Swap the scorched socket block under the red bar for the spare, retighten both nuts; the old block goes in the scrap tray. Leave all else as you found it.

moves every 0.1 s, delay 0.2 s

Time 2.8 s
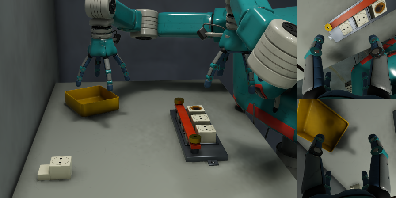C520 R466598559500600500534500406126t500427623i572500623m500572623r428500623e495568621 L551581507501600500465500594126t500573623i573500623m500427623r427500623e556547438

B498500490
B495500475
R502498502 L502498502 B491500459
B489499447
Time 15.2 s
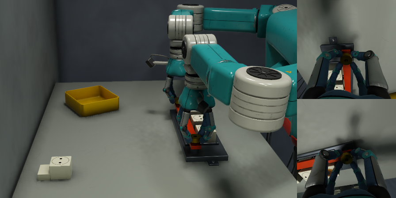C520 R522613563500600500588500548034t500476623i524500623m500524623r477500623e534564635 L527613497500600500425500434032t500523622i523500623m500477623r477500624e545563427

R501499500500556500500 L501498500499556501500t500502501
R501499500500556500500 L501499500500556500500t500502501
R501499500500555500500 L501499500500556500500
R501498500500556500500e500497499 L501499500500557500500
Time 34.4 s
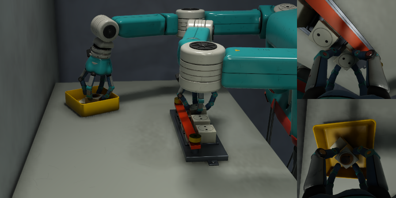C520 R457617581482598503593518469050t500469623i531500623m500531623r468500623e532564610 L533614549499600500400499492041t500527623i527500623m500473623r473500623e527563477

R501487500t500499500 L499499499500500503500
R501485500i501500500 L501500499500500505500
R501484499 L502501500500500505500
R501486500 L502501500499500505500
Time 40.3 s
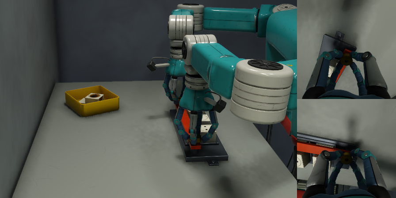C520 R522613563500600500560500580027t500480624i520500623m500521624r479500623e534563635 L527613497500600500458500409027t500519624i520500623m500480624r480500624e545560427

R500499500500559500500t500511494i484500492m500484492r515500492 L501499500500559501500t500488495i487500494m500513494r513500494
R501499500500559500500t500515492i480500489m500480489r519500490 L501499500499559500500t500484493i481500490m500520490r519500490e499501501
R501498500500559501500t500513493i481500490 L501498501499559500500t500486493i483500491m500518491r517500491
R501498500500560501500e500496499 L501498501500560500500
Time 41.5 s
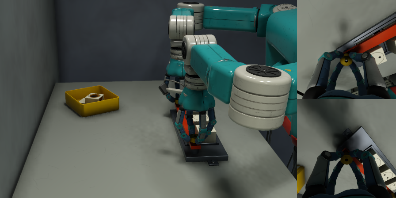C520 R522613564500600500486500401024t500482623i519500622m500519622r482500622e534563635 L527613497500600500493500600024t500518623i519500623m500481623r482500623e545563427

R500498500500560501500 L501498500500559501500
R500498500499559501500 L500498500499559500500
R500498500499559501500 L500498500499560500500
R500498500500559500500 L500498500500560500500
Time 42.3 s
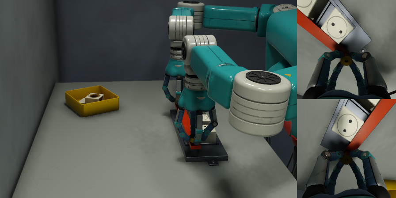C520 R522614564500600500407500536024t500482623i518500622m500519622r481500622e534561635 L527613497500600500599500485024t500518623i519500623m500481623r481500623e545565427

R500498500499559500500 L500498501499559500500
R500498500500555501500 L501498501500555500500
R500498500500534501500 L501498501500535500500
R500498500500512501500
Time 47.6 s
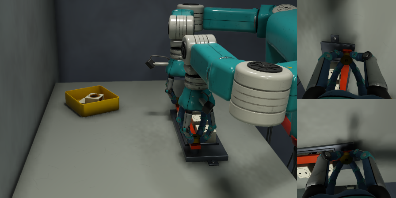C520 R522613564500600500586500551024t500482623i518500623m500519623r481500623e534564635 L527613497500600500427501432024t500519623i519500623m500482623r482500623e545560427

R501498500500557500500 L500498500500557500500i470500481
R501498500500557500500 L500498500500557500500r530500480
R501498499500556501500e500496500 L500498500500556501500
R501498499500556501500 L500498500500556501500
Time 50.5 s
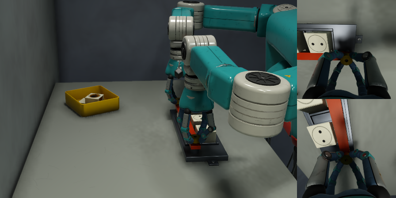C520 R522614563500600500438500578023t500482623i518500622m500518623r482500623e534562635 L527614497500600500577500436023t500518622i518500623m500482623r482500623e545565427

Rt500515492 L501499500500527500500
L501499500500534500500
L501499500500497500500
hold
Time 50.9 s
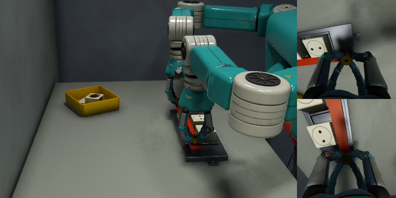C520 R522614563500600500438500578023t500482622i518500622m500518623r481500623e534562635 L527614497501600500560500420023t500518623i519500623m500482623r482500623e545566427

hold
hold
hold
Rt500513494i482500491m499481491r519500491 Lt500482490i474500485m500526484r527500484
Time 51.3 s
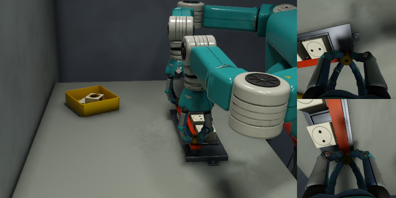C520 R522614563500600500438500578023t500482622i518500622m500518623r481500623e534562635 L527614497501600500562500421023t500518622i518500623m500482623r482500623e545566427

Rt500506498i492500497m500492497r508500497 Lt500492497i488500495m500512495r512500495
Rt500499500i501500500m500501500r499500500 Lt500501500i501500500m500499500r499500500
Rt500498500i502500500m500502500r498500500 Lt500502500i502500500m500498500r498500500
Rt500497500i503500500m500502500r497500500 L501499500t500503500i503500500m500497500r498500500
Rt500496500i503500500m500503500r497500500 Lt500503500i503500500m500497500r497500500
Rt500491500i509500500m500509500r491500500 Lt500509500i509500500m500490500r489500500
Lt500507500i508500500m500491500r491500500
Lt500505500
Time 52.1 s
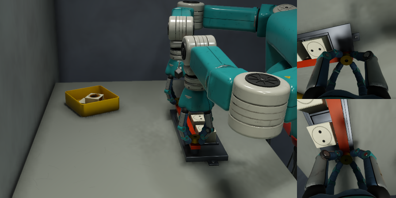C520 R522614563500600500438500578030t500478623i522500623m500522623r478500623e534562635 L527614497501600500562499422030t500522623i522500623m500479623r479500624e545566427

Lt500502500
hold
R501498500
L501498500
R501496500 L501496500
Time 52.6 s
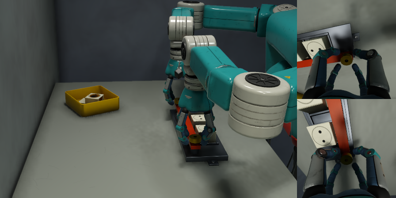C520 R522614563500600500438500578046t500470623i529500623m500530623r470500623e534562635 L527614497501600500562499422047t500530623i530500623m500470623r470500624e545566427

R501493500 L501493500
R501491500 L501491500
R501489500 L501489500
R501484500 L501485500
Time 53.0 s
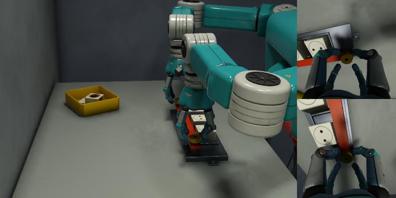C520 R522612563500600500438500578046t500470623i530500623m500530623r470500623e534561635 L527612497500600500562500422047t500530623i530500623m500470623r470500624e545565427

R501479500 L501479500
R501473500 L501472500
R501467500 L501467500
R501468500 L501469500
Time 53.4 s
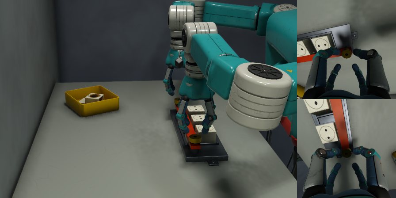C520 R522605564500600500438500578046t500470623i530500623m500530623r470500623e534558635 L527605497501600500562500422047t500530623i530500623m500470623r470500624e545562428

R501473500 L501474500
R501484500 L501484499
R501494500
L501498500
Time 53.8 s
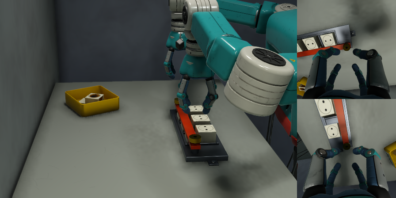C520 R522593564500600500438500578046t500470623i530500623m500530623r470500623e535551634 L527592497500600500562500422047t500530623i530500623m500470623r470500624e545555429

hold
hold
hold
hold
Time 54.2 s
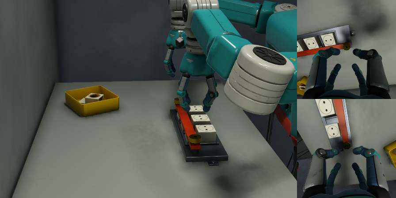C520 R522593564500600500438500578046t500470623i530500623m500530623r470500623e535551634 L527592497501600500562499422047t500530623i530500623m500470623r470500624e544555429

hold
hold
hold
hold
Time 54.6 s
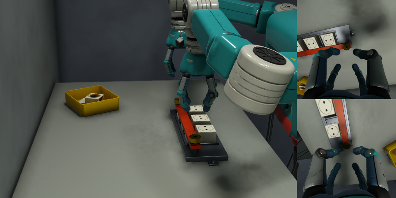C520 R522593564500600500438500578046t500470623i530500623m500530623r470500623e535551634 L527592497501600500562499422047t500530623i530500623m500470623r470500624e544555429

done
